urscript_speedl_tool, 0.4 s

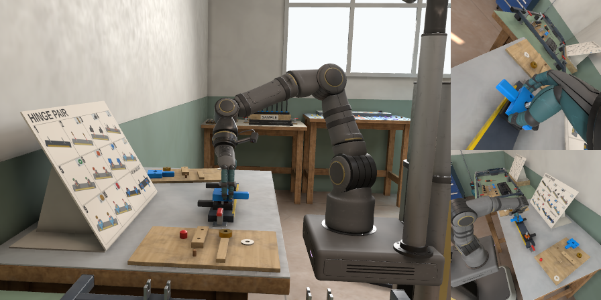R 12 272 993, 1 100 0, -6 0 -100, 52, tips 13 8 104, 20 73 105, 6 73 105. Base. Camera 327, 0 17 99, 100 -2 0

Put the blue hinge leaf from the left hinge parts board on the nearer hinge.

speedl(in_tool([0.002, -0.001, 0.017, 0.00, 0.00, 0.00]), a=5)
rq_move(137)
set_thumb([0.000, 0.000, 0.000])
set_index([0.000, 0.000, 0.000])
set_middle([0.000, 0.000, 0.000])
set_base([0.000, 0.000, 0.000])
